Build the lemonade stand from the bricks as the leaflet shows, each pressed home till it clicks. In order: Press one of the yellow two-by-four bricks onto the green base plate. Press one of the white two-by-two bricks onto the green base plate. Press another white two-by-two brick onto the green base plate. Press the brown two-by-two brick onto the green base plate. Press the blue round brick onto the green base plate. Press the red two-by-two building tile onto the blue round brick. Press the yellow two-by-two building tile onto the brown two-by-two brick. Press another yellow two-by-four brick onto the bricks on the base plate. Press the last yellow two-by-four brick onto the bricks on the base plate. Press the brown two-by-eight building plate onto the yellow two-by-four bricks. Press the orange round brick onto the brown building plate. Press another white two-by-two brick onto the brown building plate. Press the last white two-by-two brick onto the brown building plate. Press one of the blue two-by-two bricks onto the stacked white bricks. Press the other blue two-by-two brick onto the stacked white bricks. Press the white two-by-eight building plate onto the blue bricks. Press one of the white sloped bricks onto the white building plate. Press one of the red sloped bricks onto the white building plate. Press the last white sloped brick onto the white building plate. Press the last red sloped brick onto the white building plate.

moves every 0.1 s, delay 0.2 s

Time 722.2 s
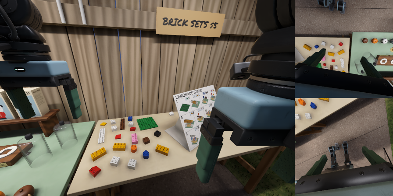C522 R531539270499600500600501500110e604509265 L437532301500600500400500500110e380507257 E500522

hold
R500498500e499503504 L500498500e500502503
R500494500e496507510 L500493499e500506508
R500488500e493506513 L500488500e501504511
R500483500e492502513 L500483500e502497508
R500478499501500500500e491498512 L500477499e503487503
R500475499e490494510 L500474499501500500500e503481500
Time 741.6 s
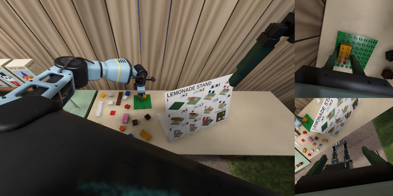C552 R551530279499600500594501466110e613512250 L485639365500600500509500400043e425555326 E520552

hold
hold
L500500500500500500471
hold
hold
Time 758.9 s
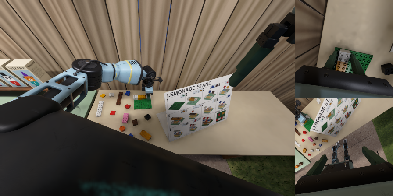C552 R551530279499600500594501466110e613513250 L497643366500600500509500400043e439558325 E520552

L499488498
L497478493500499500500
L490482479500498500500
L485492465500497500500
L482499458499496500500
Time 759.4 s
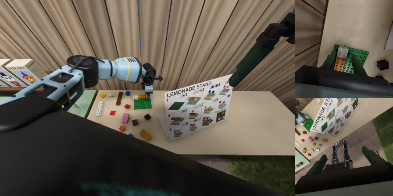C552 R551530279499600500594501466110e613513250 L496637364500600501510501401050e436555326 E520552

L481500456499496500500
L481501455499496500500
L481501455499496500500e474495496
L481501455500496500500
L482501456500496500500
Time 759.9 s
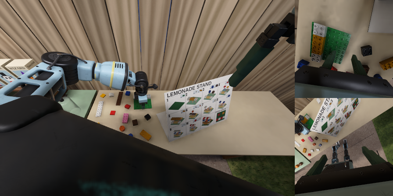C552 R551530279499600500594501466110e613513250 L486636340500600500517500401050e419551325 E520552

L483501460499496500500
L485501464499496501500
L488501472499497501500
L491501479499497500500
L495501489
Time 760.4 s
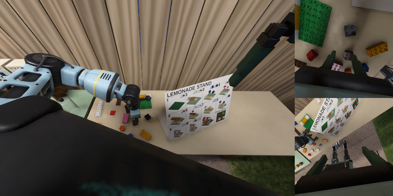C552 R551530279499600500594501466110e613513250 L478636318500600500524500403050e407551322 E520552

hold
hold
L501510500500499500500e505502501
L501519500
L501519500500499500500
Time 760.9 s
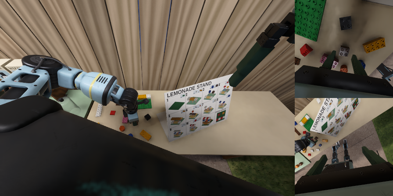C552 R551530279499600500594501466110e613513250 L476636314500600500527500404050e405552321 E520552

L500514500
L500507500
hold
hold
L500500500500500500460
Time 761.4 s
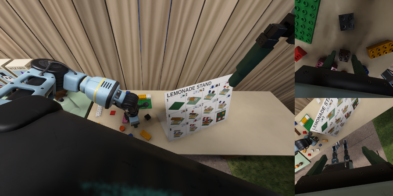C552 R551530279499600500594501466110e613513250 L476644314500600500528500404050e407556321 E520552

L500500500500500500460
L500500500500500500460
L500500500500500500467
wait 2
L500490504500501500500
L501481512500502500500
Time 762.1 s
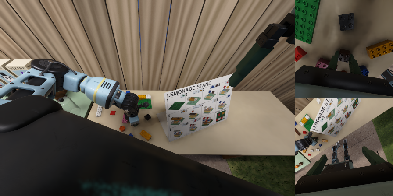C552 R551530279499600500594501466110e613513250 L476644314500600500528500404031e407556321 E520552

L503484528500503500500
L504492542500505500500
L505496550500507500500e510491505
L505497550500507500500
L504498543501507500500
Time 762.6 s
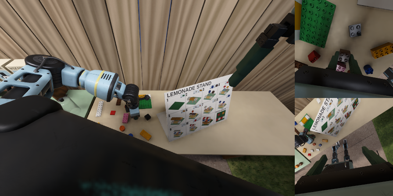C552 R551530279499600500594501466110e613513251 L477638326500600500523500403031e407552322 E520552

L503500535501506500500
L502505523501505500500
L501508513500503500500
L501506506
hold
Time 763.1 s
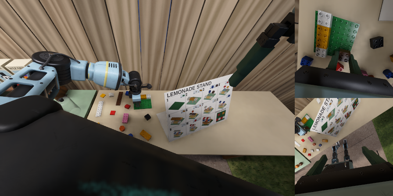C552 R551530279499600500594501466110e613513250 L479638347500600500511500401031e413551324 E520552

hold
hold
hold
L499503500
L499504500
L500504500
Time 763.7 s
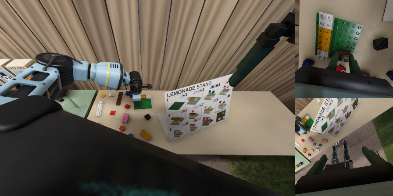C552 R551530279499600500594501466110e613513250 L479640348500600500510500401031e414552324 E520552

L500503500
L500503500
L500503500
L500504500
L500506500
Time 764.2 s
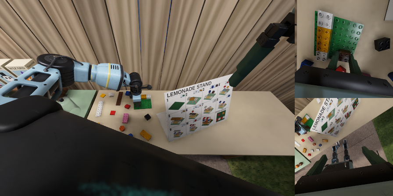C552 R551530279499600500594501466110e613513250 L479642348500600500510500401031e414553324 E520552

L500507500
L500509500
L500508500
hold
L500502500
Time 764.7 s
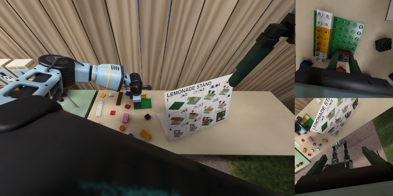C552 R551530279499600500594501466110e613513251 L479643348500600500510500401031e415553324 E520552

L500497500
L500496500
hold
hold
L500499500
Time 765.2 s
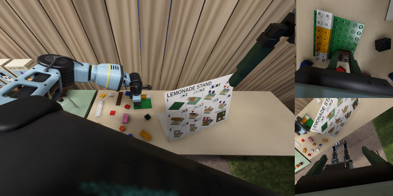C552 R551530279499600500594501466110e613512250 L479642348500600500510500401031e414553324 E520552

hold
hold
L500502500
L500504500500500500512
L500504500
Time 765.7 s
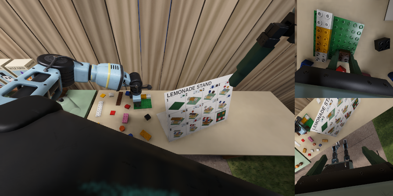C552 R551530279499600500594501466110e613512250 L479642348500600500510500401031e414553324 E520552

hold
hold
L500498499500500500507
L500488497
L499478492500498500500
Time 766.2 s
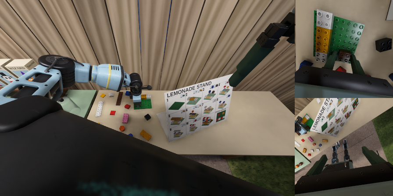C552 R551530279499600500594501466110e613513250 L479643348500600500510500401043e415553324 E520552

L497482477500494500500
L494493462500491500500e485493496
L493499454500490500500e485496496
L493500452500490500500
L492502451499490500500
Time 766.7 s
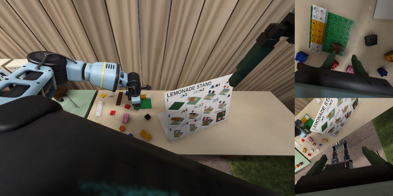C552 R551530279499600500594501466110e613513250 L478636341500600500516500401050e409549323 E520552

L493500452500490500500
L493501452500490500500
L493501453499490500500e497507497
L493501456499489500500
L495501461500489500500
